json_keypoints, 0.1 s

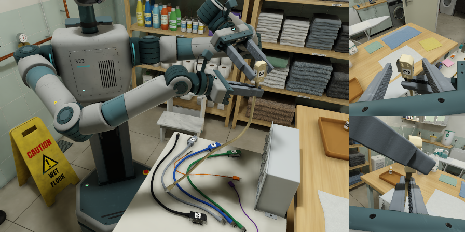R 568 475 427, 10 97 -23, 99 -10 0, 8. L 567 469 494, 84 30 -46, 34 -94 0, 70. Camera 1144 30 821, -77 24 -59, 29 96 1
{"right": {"points": [555.9, 358.8, 454.4, 553.6, 476.5, 426.9, 581.7, 473.6, 426.9]}, "left": {"points": [466.8, 433.0, 549.6, 582.1, 426.2, 494.2, 551.9, 511.0, 493.9]}}

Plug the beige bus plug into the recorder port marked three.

{"right": {"points": [555.9, 358.8, 454.8, 557.7, 476.0, 427.0, 577.6, 474.0, 427.1]}, "left": {"points": [466.5, 433.3, 549.6, 581.9, 426.3, 494.3, 551.8, 511.1, 494.0]}}
